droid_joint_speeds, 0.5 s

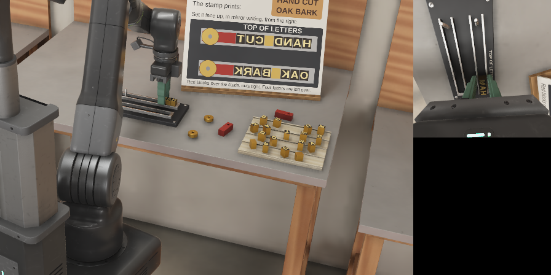R joints -21 37 81 0 62 -82, 565 121 886, 0 0 -100, 98 22 0, 24. Torso joints 368. Camera -920 -749 1800, 77 38 -52, 48 -88 7

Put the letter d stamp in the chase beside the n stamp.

[0.03, -0.06, -0.04, 0.00, 0.10, 0.06, 0.78, 0.000]
